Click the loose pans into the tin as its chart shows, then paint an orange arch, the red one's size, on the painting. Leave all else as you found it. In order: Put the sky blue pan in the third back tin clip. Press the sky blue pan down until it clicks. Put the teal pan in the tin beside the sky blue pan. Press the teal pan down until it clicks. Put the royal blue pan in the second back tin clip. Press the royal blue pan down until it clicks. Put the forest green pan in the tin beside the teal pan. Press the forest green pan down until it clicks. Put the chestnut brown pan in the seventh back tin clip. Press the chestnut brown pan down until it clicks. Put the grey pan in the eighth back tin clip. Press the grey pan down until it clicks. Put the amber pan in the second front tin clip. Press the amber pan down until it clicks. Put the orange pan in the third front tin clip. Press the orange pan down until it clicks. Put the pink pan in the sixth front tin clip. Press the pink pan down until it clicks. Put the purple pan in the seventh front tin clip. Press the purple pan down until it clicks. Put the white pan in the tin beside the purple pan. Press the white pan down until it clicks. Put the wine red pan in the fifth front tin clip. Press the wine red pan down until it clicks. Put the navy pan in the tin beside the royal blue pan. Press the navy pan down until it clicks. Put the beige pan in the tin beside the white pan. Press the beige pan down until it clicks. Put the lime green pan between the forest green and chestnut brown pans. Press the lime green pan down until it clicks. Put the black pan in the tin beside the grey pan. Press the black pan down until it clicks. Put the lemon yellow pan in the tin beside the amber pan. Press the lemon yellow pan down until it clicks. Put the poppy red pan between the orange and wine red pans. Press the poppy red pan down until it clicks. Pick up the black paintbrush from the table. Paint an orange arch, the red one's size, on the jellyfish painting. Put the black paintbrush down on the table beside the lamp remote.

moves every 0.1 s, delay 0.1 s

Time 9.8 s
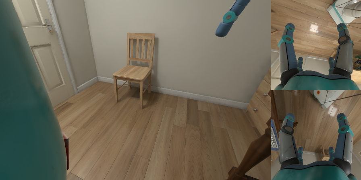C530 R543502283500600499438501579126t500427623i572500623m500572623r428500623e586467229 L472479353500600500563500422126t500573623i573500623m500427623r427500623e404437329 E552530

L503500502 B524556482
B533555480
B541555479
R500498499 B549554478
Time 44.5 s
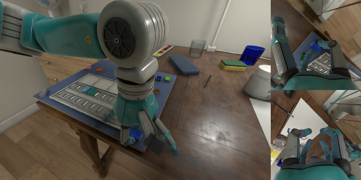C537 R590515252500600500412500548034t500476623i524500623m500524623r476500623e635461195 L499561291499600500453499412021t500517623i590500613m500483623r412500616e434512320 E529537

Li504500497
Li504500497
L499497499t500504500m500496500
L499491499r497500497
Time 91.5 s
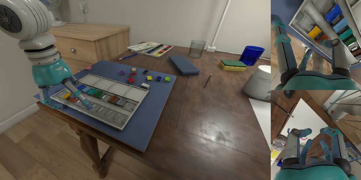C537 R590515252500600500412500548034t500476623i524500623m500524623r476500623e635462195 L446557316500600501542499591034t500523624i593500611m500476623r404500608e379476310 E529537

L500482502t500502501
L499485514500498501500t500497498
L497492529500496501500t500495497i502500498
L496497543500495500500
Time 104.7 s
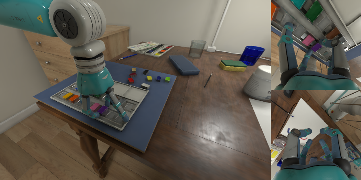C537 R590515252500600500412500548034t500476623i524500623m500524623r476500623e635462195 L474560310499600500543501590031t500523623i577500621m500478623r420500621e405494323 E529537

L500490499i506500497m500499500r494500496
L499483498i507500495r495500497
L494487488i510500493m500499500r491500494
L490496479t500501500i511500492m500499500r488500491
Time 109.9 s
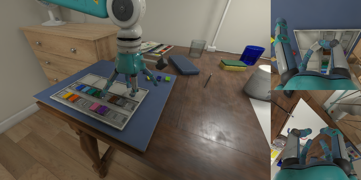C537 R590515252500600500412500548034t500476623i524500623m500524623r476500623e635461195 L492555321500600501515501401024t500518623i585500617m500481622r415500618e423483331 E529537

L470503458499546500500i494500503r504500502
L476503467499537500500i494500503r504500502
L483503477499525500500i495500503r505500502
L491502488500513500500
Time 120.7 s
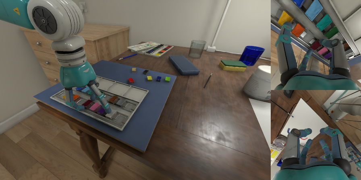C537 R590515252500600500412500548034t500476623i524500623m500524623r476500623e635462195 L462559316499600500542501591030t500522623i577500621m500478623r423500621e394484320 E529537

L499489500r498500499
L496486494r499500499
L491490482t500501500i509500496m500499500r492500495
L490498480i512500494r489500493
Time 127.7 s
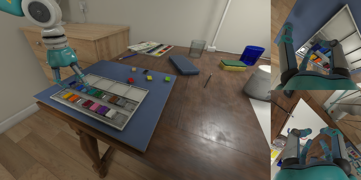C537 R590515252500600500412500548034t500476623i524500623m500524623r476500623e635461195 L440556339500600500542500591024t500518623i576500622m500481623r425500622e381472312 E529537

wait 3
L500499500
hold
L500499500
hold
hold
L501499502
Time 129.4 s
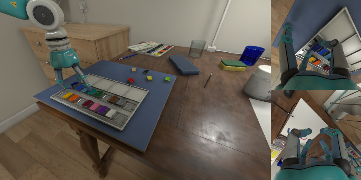C537 R590515252500600500412500548034t500476623i524500623m500524623r476500623e635461195 L441558340501600499543500590026t500519623i576500622m500480623r424500622e382474313 E529537

Lt500503500m500497500
hold
Lm500499500
L500501499
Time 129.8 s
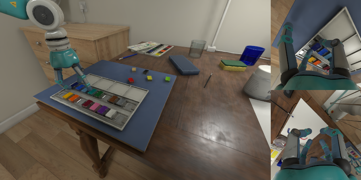C537 R590515252500600500412500548034t500476623i524500623m500524623r476500623e635461195 L441558340501600499543500590031t500522623i576500622m500477623r425500622e382474313 E529537

L500500499
L500492499
L500485501
L505487510t500501500i507500497r493500497
L509495518i512500493m500499500r487500493
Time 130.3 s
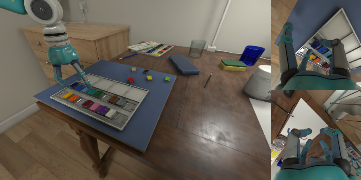C537 R590515252500600500412500548034t500476623i524500623m500524623r476500623e635461195 L442554342500600500543500590032t500522623i577500621m500477623r424500622e383472313 E529537

L507502514i512500493r484500490
L502504505i510500493r487500491
L499505500i510500492r491500493
L499506499i508500494r494500495
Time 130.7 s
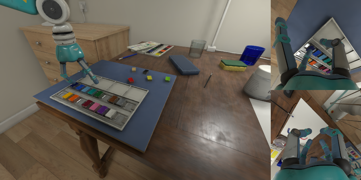C537 R590515252500600500412500548034t500476623i524500623m500524623r476500623e635461195 L444556346500600499543501590033t500523623i590500613m500477623r408500612e385475315 E529537

L500509500
L500512499i503500498
L500511499m500499502
hold
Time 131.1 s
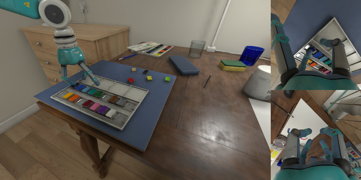C537 R590515252500600500412500548034t500476623i524500623m500524623r476500623e635462195 L444558346499600499543501590032t500523623i596500609m500478620r405500609e385476316 E529537

Lm500497505
hold
L501507501m500496506
L501500501
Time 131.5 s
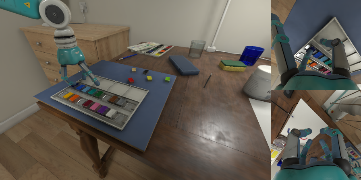C537 R590515252500600500412500548034t500476623i524500623m500524623r476500623e635462195 L444558346499600499543501590032t500523623i596500609m500478620r404500609e386476316 E529537

L500493501m500495506
L500487500
L502482500501499500500
L512485505501497500500m500501498
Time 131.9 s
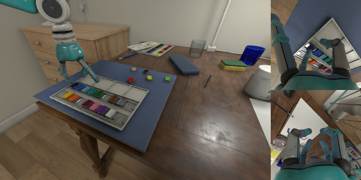C537 R590515252500600500412500548034t500476623i524500623m500524623r476500623e635461195 L444553346500600500542501591037t500523623i596500609m500473626r404500609e385474315 E529537

L523492513500494500500m500503497
L536497520500491500500e529512519
L544498524501490500500
L547498525501489500500
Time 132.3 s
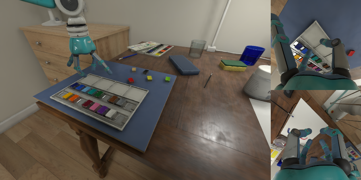C537 R590515252500600500412500548034t500476623i524500623m500524623r476500623e635461195 L458551354500600500532500595034t500523623i596500609m500476623r404500609e397479323 E529537

L548498525500489500500
L548498525501489500500
L547499525501488500500
L547500525501488500500
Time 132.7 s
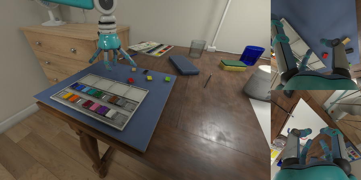C537 R590515252500600500412500548034t500476623i524500623m500524623r476500623e635462195 L479551365500600499514501599033t500523623i596500609m500476623r404500609e418484330 E529537

L545501524501489500500
L536501519501492500500
L524502513501494500500
L512501507
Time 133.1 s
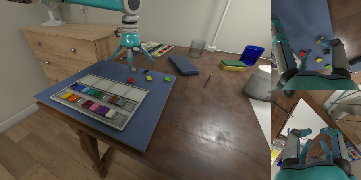C537 R590515252500600500412500548034t500476623i524500623m500524623r476500623e635462195 L494553374500600499501501600034t500523623i596500609m500476623r404500609e438487331 E529537

hold
hold
hold
L499505499500499500500
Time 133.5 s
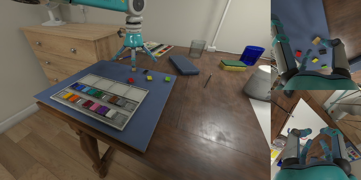C537 R590515252500600500412500548034t500476623i524500623m500524623r476500623e635462195 L495553374500600500501500600034t500523623i596500609m500476623r404500609e440487331 E529537

L499512500500497500500
L500515500
L500513500t500497500m500505500
L500511499500499500500t500496500
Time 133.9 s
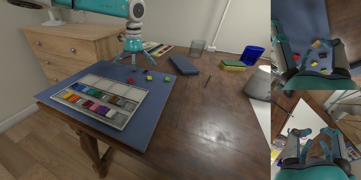C537 R590515252500600500412500548034t500476623i524500623m500524623r476500623e635462195 L495559374500600499498501600032t500523623i596500609m500477623r404500609e441490330 E529537

L500508499m500506500
Lt500496500m500505499
L499500500t500498499
L499492500t500495497i499500501m500509496r502500502
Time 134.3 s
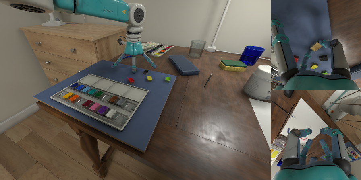C537 R590515252500600500412500548034t500476623i524500623m500524623r476500623e635462195 L496561374500600499497501600026t500520623i596500609m500480623r404500609e442491330 E529537

L499484498t500492496i495500504m500514494r505500504
L498481486501503500500i493500506
L496485470500506500500t500491496r505500504
L493492457500508500500i495500504r505500504
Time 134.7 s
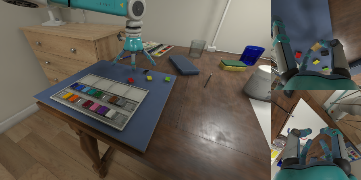C537 R590515252500600500412500548034t500476623i524500623m500524623r476500623e635462195 L495555368500600500502500600024t500520622i591500613m500482623r409500613e435488331 E529537

L493497449499509500500i495500504r506500504
L493499445499510500500r506500504
L493499444499510500500i497500502r506500504
L493499444499510500500r506500503
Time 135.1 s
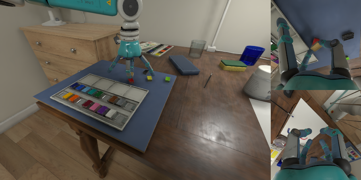C537 R590515252500600500412500548034t500476623i524500623m500524623r476500623e635462195 L492554346500600500516500599024t500519622i586500617m500482623r415500617e424488330 E529537

L493498445499510500500r506500503
L494498445499510500500i498500501r505500503
L494499445499510500500r505500503
L493501445500510500500
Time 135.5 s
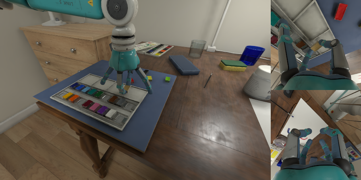C537 R590515252500600500412500548034t500476623i524500623m500524623r476500623e635462195 L490554323500600500530500595024t500519622i583500618m500482623r421500621e420490329 E529537

L493503446500510500500i497500502r502500501e504509498
L495503457499508499500e505506499
L497502472499505500500e504506499
L498501485499503500500i499500500
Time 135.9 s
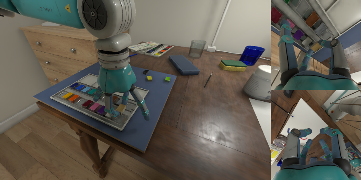C537 R590515252500600500412500548034t500476623i524500623m500524623r476500623e635462195 L488556304500600500541500591024t500519622i581500620m500482623r424500622e421493328 E529537

Li501500499
hold
Li498500501
L500500499
L499503498
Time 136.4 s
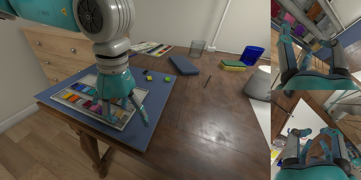C537 R590515252500600500412500548034t500476623i524500623m500524623r476500623e635462195 L488557303500600499542501591024t500519622i581500620m500482623r424500622e421494328 E529537

L498506497
L498506498
L500504499t500493497m500509496
L500502500t500498499m500503499
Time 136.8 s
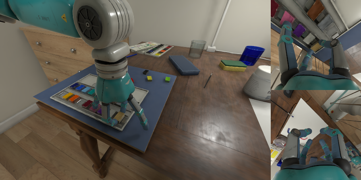C537 R590515252500600500412500548034t500476623i524500623m500524623r476500623e635462195 L488559302500600499542501591024t500519622i579500620m500482623r424500622e421495327 E529537

Lt500501500m500499500
L499501500t500502500i499500501m500498500
Lt500503500m500497500
hold
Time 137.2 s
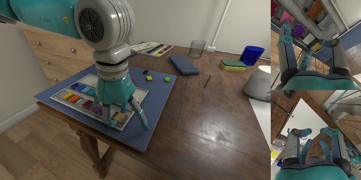C537 R590515252500600500412500548034t500476623i524500623m500524623r476500623e635462195 L488559302499600500542501591028t500521623i580500620m500480623r424500622e422495328 E529537

L499501500500500499500i499500500
Lt500499500i500500499
L499499500i500500499
L499492500i498500501
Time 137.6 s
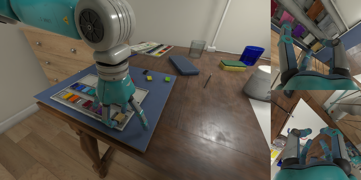C537 R590515252500600500412500548034t500476623i524500623m500524623r476500623e635462195 L488559303499600500542500591031t500523623i580500620m500478623r424500622e422495327 E529537

L499485498
L495487488t500501500i503500499m500498500r494500497
L490495480i510500494r489500493
L492501484i511500493r486500491
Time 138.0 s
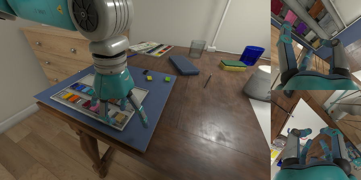C537 R590515252500600500412500548034t500476623i524500623m500524623r476500623e635462195 L486555299500600500542500591031t500522623i581500620m500478623r421500621e421494327 E529537

L497504494i512500491r487500491
L499506499t500501501i509500493
L500507500r494500495
L500509499r496500497
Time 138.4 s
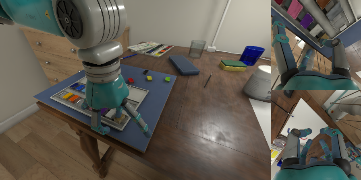C537 R590515252500600500412500548034t500476623i524500623m500524623r476500623e635462195 L485557297500600500542500591033t500522623i594500611m500476623r407500611e420496327 E529537

L499513498t500502501
L498513497t500504502i501500499
Lt500506503
Lt500507505
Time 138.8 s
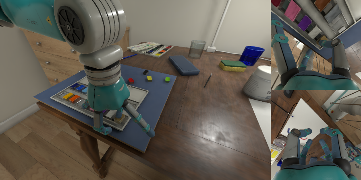C537 R590515252500600500412500548034t500476623i524500623m500524623r476500623e635462195 L485558298501600503542497591029t500519620i596500609m500476623r404500609e420497327 E529537

Lt500508505
Lt500509506
Lt500510506
Lt500511506
Lt500511506
Lt500512506
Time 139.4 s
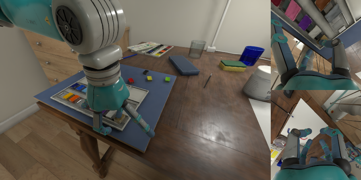C537 R590515252500600500412500548034t500476623i524500623m500524623r476500623e635462195 L485558298501600503542497591031t500520621i596500609m500476623r404500609e420497327 E529537

Lt500513507
hold
L498511497t500514506
L498505497
L499498499t500515505
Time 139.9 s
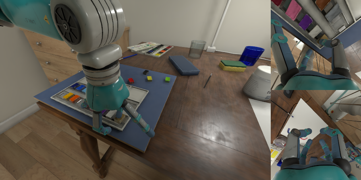C537 R590515252500600500412500548034t500476623i524500623m500524623r476500623e635462195 L485557297501600503542497591033t500523623i596500609m500476623r404500609e420497327 E529537

L504494509
L508493518
L506500513t500495498
L503509505t500490496e502501500
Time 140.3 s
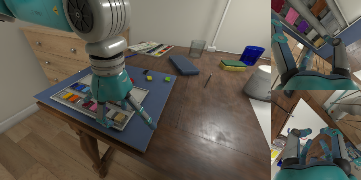C537 R590515252500600500412500548034t500476623i524500623m500524623r476500623e635462195 L487556302500600500542500591044t500534627i596500609m500476623r404500609e421494327 E529537

L501508501t500490496
L501502501
L501499501
L501499502t500499500
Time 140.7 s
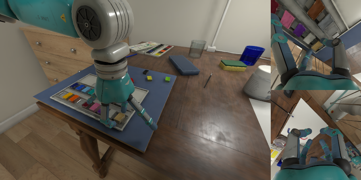C537 R590515252500600500412500548034t500476623i524500623m500524623r476500623e635462195 L488559302500600500542500591035t500525623i596500609m500476623r404500609e421495328 E529537

L501499502
hold
L499499499
L499498498
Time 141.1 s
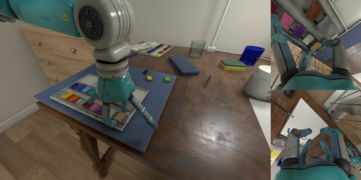C537 R590515252500600500412500548034t500476623i524500623m500524623r476500623e635462195 L488559303500600500542500591034t500524623i596500609m500476623r404500609e421495328 E529537

L499493498
L499487498
L494489489
L490496480
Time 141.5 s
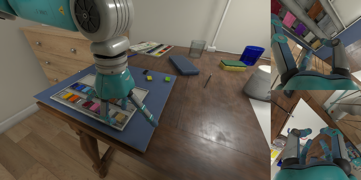C537 R590515252500600500412500548034t500476623i524500623m500524623r476500623e635462195 L487555301500600500542500591034t500524623i596500609m500476623r404500609e421493328 E529537

L492502483
L496504493
L499506498
L500507500
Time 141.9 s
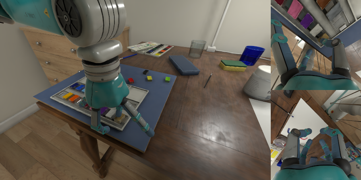C537 R590515252500600500412500548034t500476623i524500623m500524623r476500623e635462195 L485557297500600500542500591034t500524623i596500609m500476623r404500609e420496327 E529537

L500508499
L499513498
L499513497
Lt500504503
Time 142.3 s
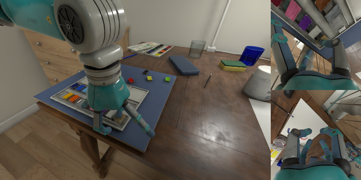C537 R590515252500600500412500548034t500476623i524500623m500524623r476500623e635462195 L486558298501600503542497591030t500520620i596500609m500476623r404500609e421497327 E529537

Lt500506504
Lt500507505
Lt500508505
Lt500508506
Lt500509506
Lt500510506
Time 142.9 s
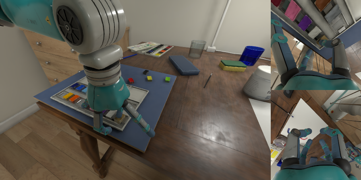C537 R590515252500600500412500548034t500476623i524500623m500524623r476500623e635462195 L486558298501600503542496591030t500520621i596500609m500476623r404500609e421497327 E529537

Lt500511506
Lt500511506
L498512497t500512506
hold
Lt500513505
Lt500514505
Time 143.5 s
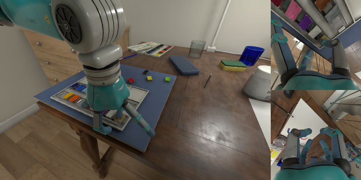C537 R590515252500600500412500548034t500476623i524500623m500524623r476500623e635462195 L485558298502600503542496591031t500521622i596500609m500476623r404500609e421496327 E529537

hold
L498506497t500515505
L498498498t500515505
L503494507t500514504
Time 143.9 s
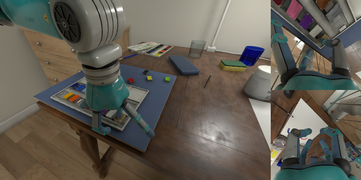C537 R590515252500600500412500548034t500476623i524500623m500524623r476500623e635462195 L485557297501600502542498591037t500527625i596500609m500476623r404500609e420496327 E529537

L508493517t500509502
L507499514t500494498
L503508506t500489497
L501509501t500489497
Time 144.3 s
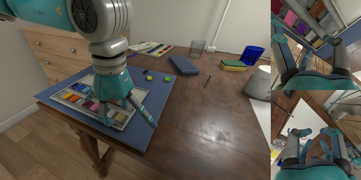C537 R590515252500600500412500548034t500476623i524500623m500524623r476500623e635461195 L487557302500600500542500591040t500530625i596500609m500476623r404500609e421495327 E529537

L500504501t500494498
L500500501
L501499502
hold
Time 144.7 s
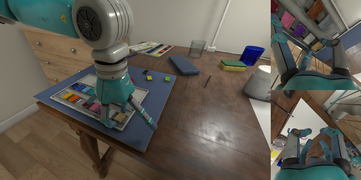C537 R590515252500600500412500548034t500476623i524500623m500524623r476500623e635462195 L488559303500600500542500591034t500524624i596500609m500476623r404500609e421495327 E529537

hold
hold
L499498498
L499493498
L499487498
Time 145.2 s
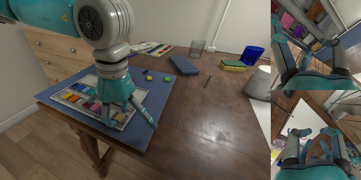C537 R590515252500600500412500548034t500476623i524500623m500524623r476500623e635462195 L488558302500600500542500591034t500524623i596500609m500476623r404500609e421495327 E529537

L495489491e500494502
L490495481e499499500
L491501483
L496504492
